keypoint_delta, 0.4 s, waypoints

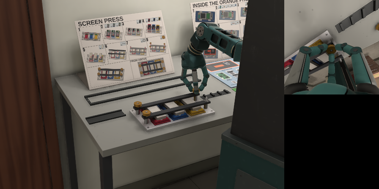R 218 674 1337, 15 98 -12, 80 -19 -57, 23, tips 0 -21 152, 17 10 152, -17 10 151. Base. Camera 1596, 0 46 89, 100 -1 0

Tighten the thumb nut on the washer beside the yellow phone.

R503498503509497493475504498t500514494i484490491m515487490 B500500500
